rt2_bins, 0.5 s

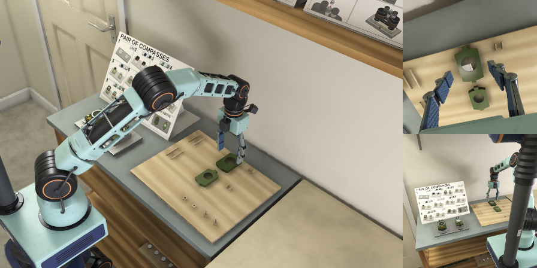R 616 -113 72, 0 0 -100, 0 -100 0, 82. Base. Camera -271 -859 1147, 53 54 -65, 72 -69 2

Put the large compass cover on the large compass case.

0 128 127 123 128 130 128 103 128 128 128
